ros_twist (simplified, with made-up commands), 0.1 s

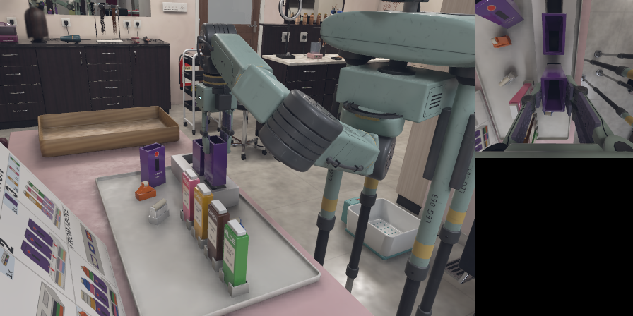R 443 -274 1014, 0 0 -100, -96 27 0, 36. Base. Camera 978 371 1343, -63 -67 -40, -74 67 5

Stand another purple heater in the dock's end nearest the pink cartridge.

twist: {linear: {x: 0.000, y: 0.000, z: -0.020}, angular: {x: 0.00, y: 0.00, z: 0.00}}
gripper: {position: 0.030}
cmd_vel: {linear: {x: 0.000, y: 0.000}, angular: {z: 0.00}}
